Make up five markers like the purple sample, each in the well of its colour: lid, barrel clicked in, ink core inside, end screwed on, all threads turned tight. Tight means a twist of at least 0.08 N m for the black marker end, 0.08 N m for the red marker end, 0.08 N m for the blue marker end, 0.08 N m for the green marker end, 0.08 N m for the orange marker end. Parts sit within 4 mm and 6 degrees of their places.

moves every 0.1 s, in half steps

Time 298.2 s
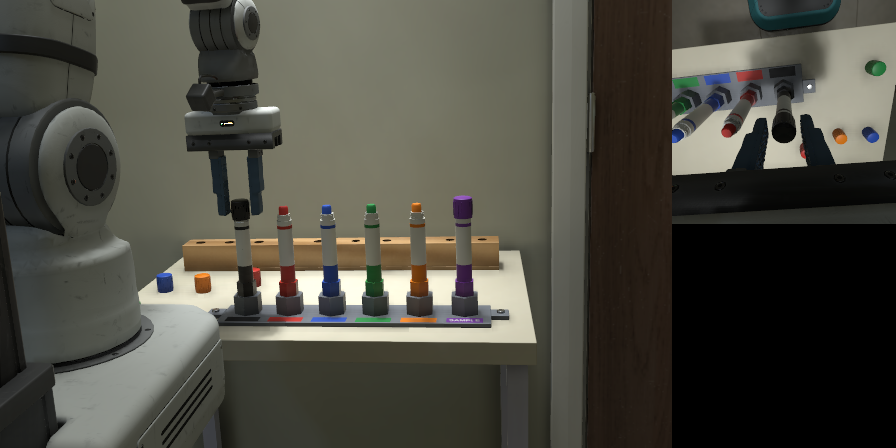C513 R466558504500600500402500518032e443431446

hold
hold
R500500500500486500500
R500500500500460500500
R500500500500426500500
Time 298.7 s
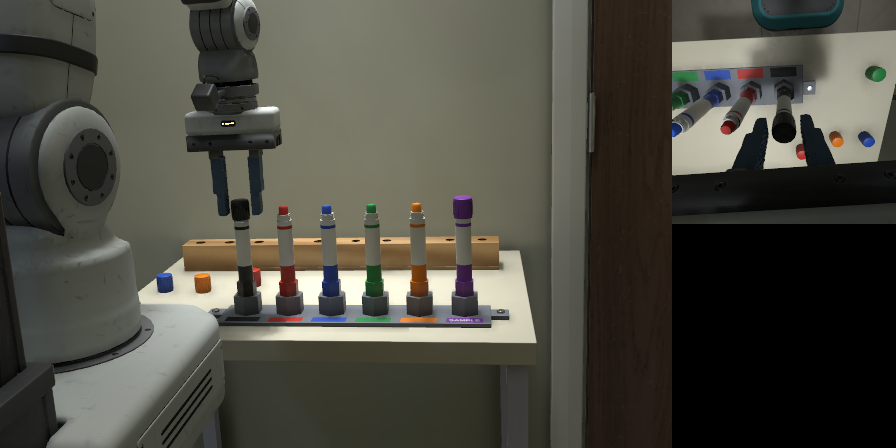C513 R466558504500600500400500506032e443431447

R500500500500396500500
R498498499500378500500
R498498499499372502500
R500500500499370502500
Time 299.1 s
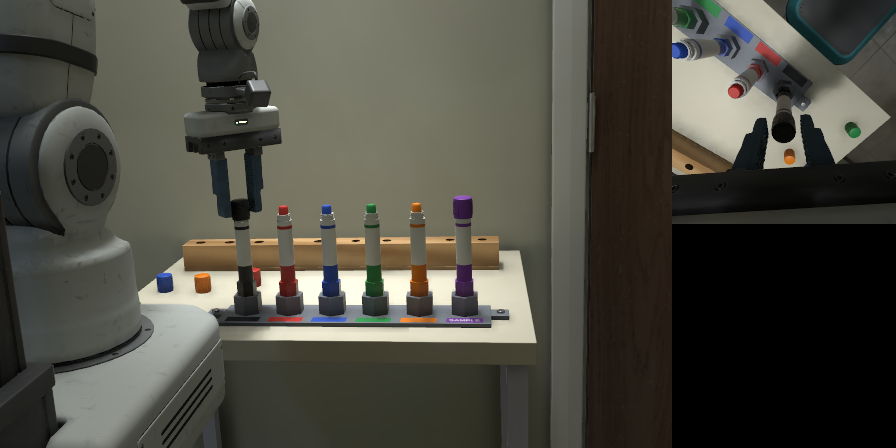C513 R466558504500600500425500434032e443431446

R500500500500370500500
R500500500500370500500
R498500499500370500500
R500500500500370500500
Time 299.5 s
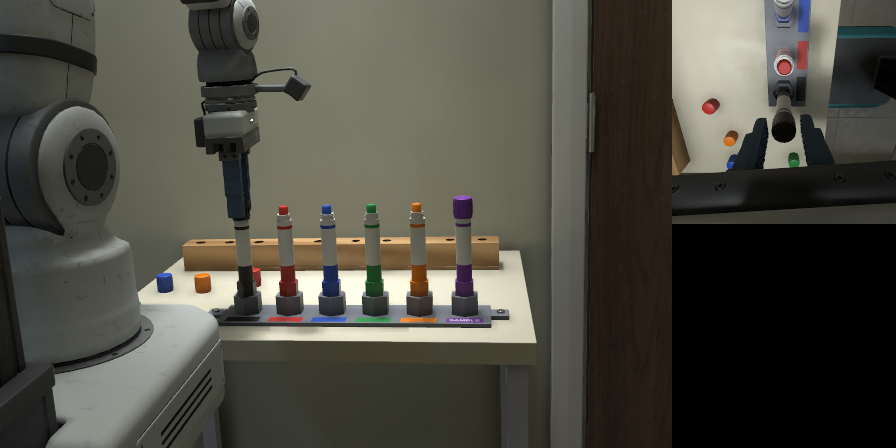C513 R466558504500600500504500400032e443431446

R501500498500370500500
R501498498500370500500
R501500498500370500500
R502500501500372500500
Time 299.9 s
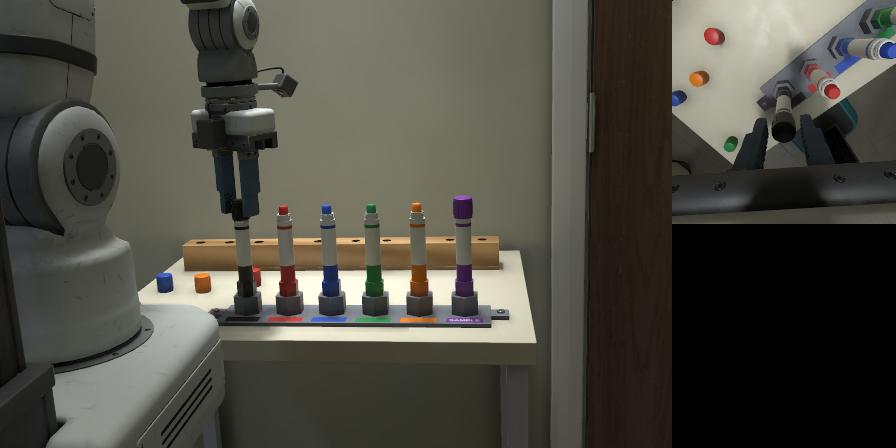C513 R466558504501600501581500441032e443431446

R500500500500372500500
R500500500500370500500
R500500500498370499500
R502500501498370499500
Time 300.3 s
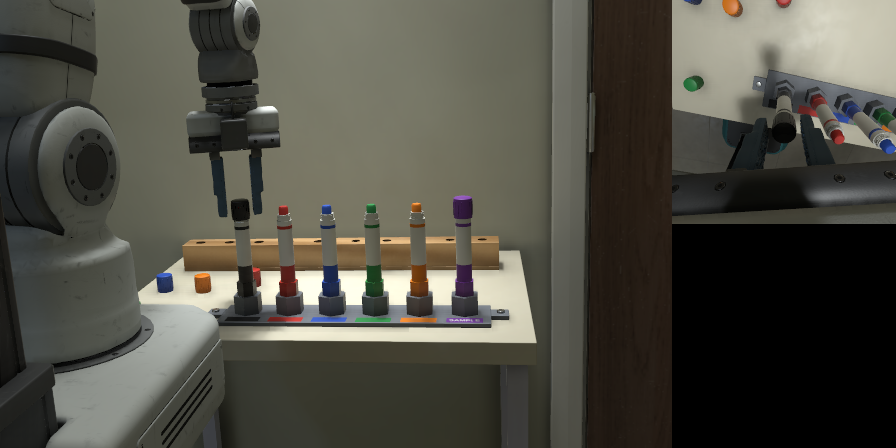C513 R466558504500600500597499526032e443431446

R502498501500370500500
R500500500500370500500
R500500500500370500500
R500500500500370500500
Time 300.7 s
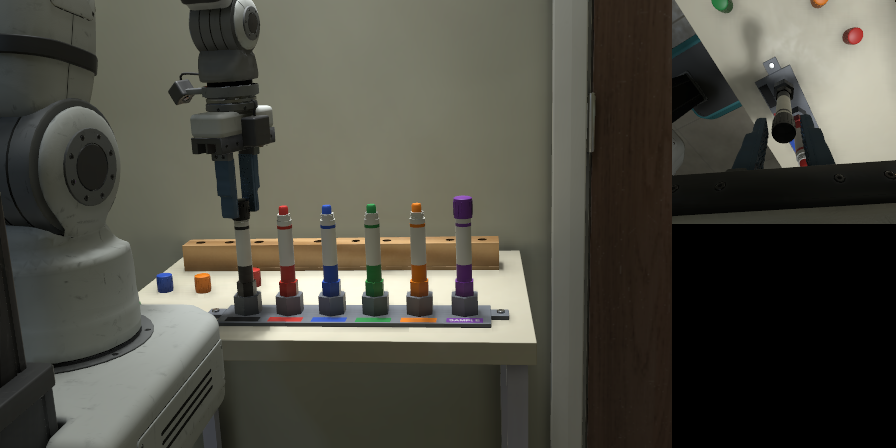C513 R467558504501600500540499592032e443431446

R500500500500370500500
R500500500500370500500
R500500500500370500500
R500498500500386500500
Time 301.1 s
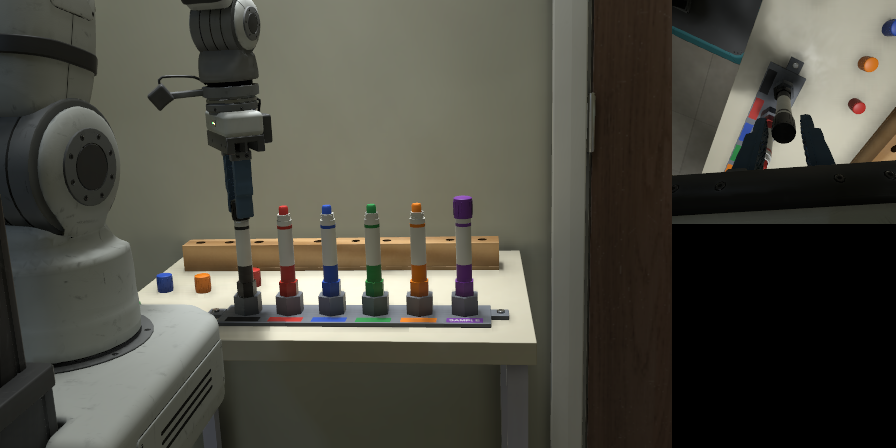C513 R467558504500600500453500588032e443431446

R500498500500412500500
R500500500500444500483
R499500502500474500500
R500500500
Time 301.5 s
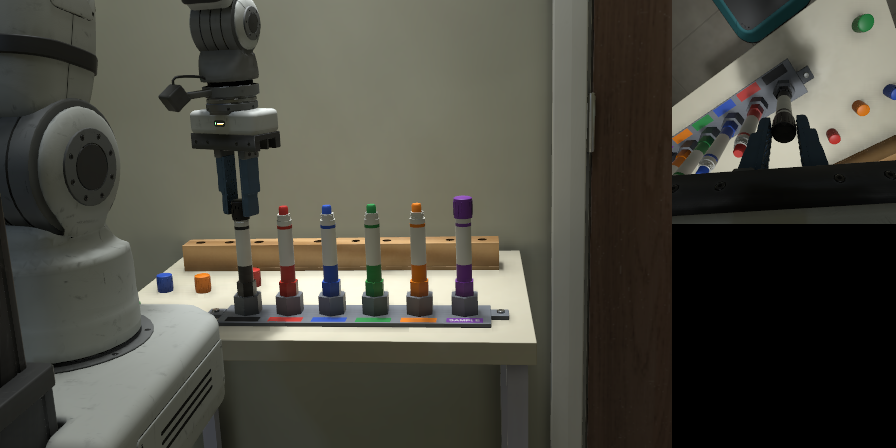C513 R467558504500600500420500560024e443431446

hold
hold
R500500500500500500493
R500500500500516500504
R500500500500542500500
